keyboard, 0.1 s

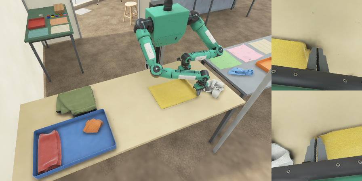R 523 1054 981, 4 100 2, -94 4 -35, 4. L 435 1052 1220, 4 100 2, 94 -4 35, 3. Base. Camera 1870, -1 72 70, 100 2 0

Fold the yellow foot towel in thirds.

R> a7 r8 s3 l2 z2 L> a7 r8 s3 i1 l2 z2
